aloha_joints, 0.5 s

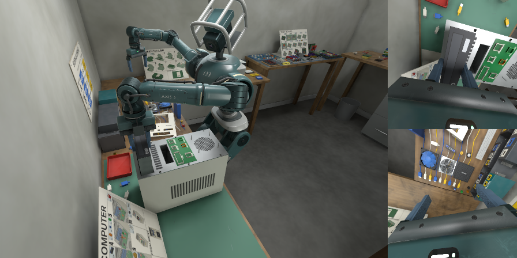R joints 144 68 -126 100 -69 102 -92, 402 -387 320, 0 -1 -100, 86 50 0, 110. L joints 130 49 -125 76 115 -94 110, 511 367 308, 0 0 -100, -100 0 0, 41. Torso joints 343. Base. Camera 532 889 759, -31 -74 -60, -93 37 2
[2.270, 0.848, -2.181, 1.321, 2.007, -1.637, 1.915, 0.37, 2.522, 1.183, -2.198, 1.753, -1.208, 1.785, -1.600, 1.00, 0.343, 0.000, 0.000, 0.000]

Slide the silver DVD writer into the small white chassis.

[2.168, 0.898, -2.151, 1.390, 1.940, -1.556, 1.951, 0.28, 2.520, 1.179, -2.198, 1.750, -1.207, 1.784, -1.601, 1.00, 0.342, 0.000, 0.000, 0.000]
